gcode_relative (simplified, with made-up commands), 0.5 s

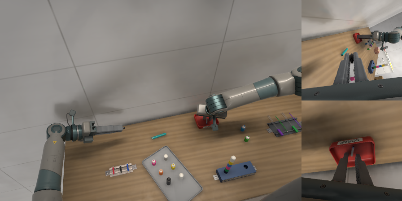R 596 -272 27, 34 -25 -91, 60 80 0, 19. L 663 174 137, -8 -93 -36, -37 -30 88, 11. Base. Camera 108 246 928, 61 -26 -75, -43 -90 -4

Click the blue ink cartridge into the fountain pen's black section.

T1 G91 G1 X-5.1 Y42.5 Z62.7 A-0.3 B0.2 C2.2 S26.3
T2 G91 G1 X0.0 Y0.0 Z0.0 A0.0 B0.0 C0.0 S0.0
